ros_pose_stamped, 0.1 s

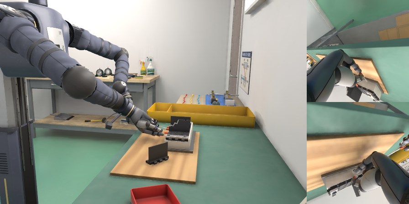R 545 -23 55, 93 -30 -21, 7 70 -71, 6, tips 15 31 124, 15 62 125, 6 44 74, -9 40 66, -21 39 60. L 468 132 48, 93 -10 -35, 33 63 70, 0, tips 15 -37 125, 16 -56 126, 6 -44 66, -10 -42 59, -21 -40 55. Base. Camera 630 -1007 373, -11 97 -19, 99 12 1
right_pose: {position: {x: 0.5451, y: -0.0225, z: 0.0549}, orientation: {x: -0.191, y: 0.755, z: -0.333, w: 0.531}}
right_gripper: {position: 0.0064}
right_thumb: {thumb_x: 0.0153, thumb_y: 0.0313, thumb_z: 0.1244}
right_index: {index_x: 0.0154, index_y: 0.0619, index_z: 0.1254}
right_middle: {middle_x: 0.0060, middle_y: 0.0435, middle_z: 0.0742}
right_ring: {ring_x: -0.0095, ring_y: 0.0402, ring_z: 0.0664}
right_little: {little_x: -0.0214, little_y: 0.0391, little_z: 0.0598}
left_pose: {position: {x: 0.4684, y: 0.1324, z: 0.0483}, orientation: {x: 0.377, y: 0.729, z: 0.207, w: 0.533}}
left_gripper: {position: 0.0000}
left_thumb: {thumb_x: 0.0154, thumb_y: -0.0372, thumb_z: 0.1248}
left_index: {index_x: 0.0161, index_y: -0.0556, index_z: 0.1258}
left_middle: {middle_x: 0.0062, middle_y: -0.0441, middle_z: 0.0663}
left_ring: {ring_x: -0.0096, ring_y: -0.0417, ring_z: 0.0586}
left_little: {little_x: -0.0211, little_y: -0.0403, little_z: 0.0547}
base: {forward: 0.0000, left: 0.0000, turn_left: 0.000}

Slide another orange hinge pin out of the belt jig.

right_pose: {position: {x: 0.5508, y: -0.0228, z: 0.0552}, orientation: {x: -0.192, y: 0.756, z: -0.333, w: 0.530}}
right_gripper: {position: 0.0066}
right_thumb: {thumb_x: 0.0153, thumb_y: 0.0311, thumb_z: 0.1245}
right_index: {index_x: 0.0156, index_y: 0.0623, index_z: 0.1251}
right_middle: {middle_x: 0.0058, middle_y: 0.0434, middle_z: 0.0742}
right_ring: {ring_x: -0.0095, ring_y: 0.0402, ring_z: 0.0665}
right_little: {little_x: -0.0208, little_y: 0.0391, little_z: 0.0593}
left_pose: {position: {x: 0.4681, y: 0.1323, z: 0.0485}, orientation: {x: 0.377, y: 0.729, z: 0.207, w: 0.533}}
left_thumb: {thumb_x: 0.0165, thumb_y: -0.0441, thumb_z: 0.1228}
left_index: {index_x: 0.0171, index_y: -0.0494, index_z: 0.1237}
left_middle: {middle_x: 0.0062, middle_y: -0.0441, middle_z: 0.0661}
left_ring: {ring_x: -0.0098, ring_y: -0.0413, ring_z: 0.0586}
left_little: {little_x: -0.0213, little_y: -0.0403, little_z: 0.0542}
base: {forward: -0.0002, left: 0.0000, turn_left: 0.000}
